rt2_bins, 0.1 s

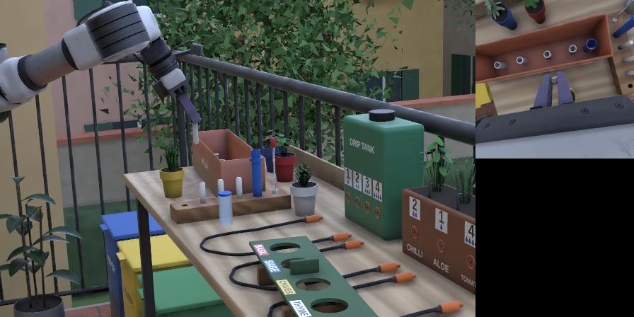R 699 132 179, 46 -1 -89, -2 -100 0, 11. Base. Camera 341 -1628 467, 24 95 -21, 96 -26 -5

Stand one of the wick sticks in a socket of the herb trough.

0 134 144 130 128 128 139 236 128 128 128
